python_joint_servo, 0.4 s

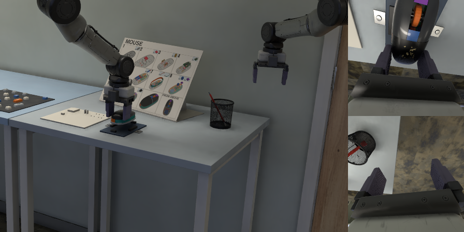R joints -57 7 2 133 5 -76 29, 54 -265 197, 0 0 -100, -43 -90 0, 94. L joints -7 49 -63 103 16 -56 18, 143 274 64, 0 0 -100, -71 -70 0, 55. Torso joints 701. Base. Camera -1479 734 542, 89 -37 -27, -36 -93 6
right.servo_j([-0.989, 0.117, 0.032, 2.318, 0.090, -1.331, 0.508])
right.gripper.move(0.094)
left.servo_j([-0.119, 0.855, -1.107, 1.803, 0.280, -0.982, 0.315])
left.gripper.move(0.055)
torso.move(0.701)
base.move(0.000, 0.000, 0.000)

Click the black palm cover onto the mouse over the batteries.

left.servo_j([-0.110, 0.839, -1.119, 1.769, 0.277, -0.964, 0.288])
left.gripper.move(0.045)
